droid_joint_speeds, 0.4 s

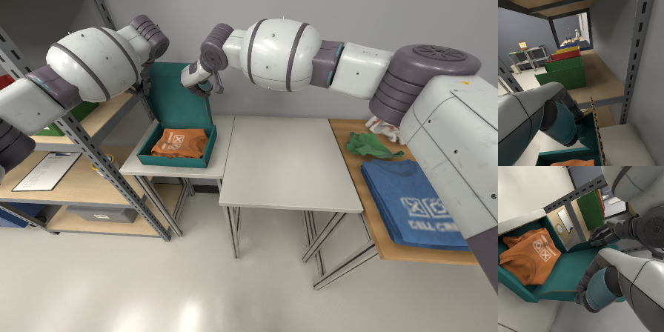R joints 118 15 -90 78 69 -43 -23, 907 178 239, 59 -7 -80, 12 99 0, 0, tips 20 47 153, 26 64 153, 7 66 153. L joints 107 39 -71 72 35 -107 126, 934 425 235, 34 7 -94, 15 -99 -2, 0, tips 21 -48 153, 29 -65 154, 5 -67 154. Torso joints 433. Base. Head 0 48. Camera 217 0 584, 67 0 -74, 0 -100 0

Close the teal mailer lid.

[0.02, -0.01, -0.02, -0.04, 0.13, 0.04, -0.13, 1.00, -0.003, -0.015, 0.008, 0.001, 0.008, 0.006, -0.001, 0.003, 0.003, 0.01, 0.09, -0.03, 0.10, 0.06, 0.09, -0.07, 1.00, -0.002, 0.015, 0.008, 0.001, -0.010, 0.007, -0.002, -0.007, 0.003, -0.002, 0.000, 0.000, 0.000, 0.00, 0.00]
